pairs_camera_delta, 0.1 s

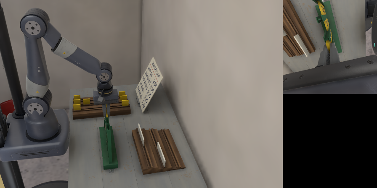R -163 93 1467, -2 83 56, -98 9 -16, 5. Base. Camera 1135, 2 -83 -55

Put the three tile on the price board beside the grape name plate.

position x=+0 y=+25 z=+16 grip=-5 | base forward=+0 left=+0 turn_left=+0.0
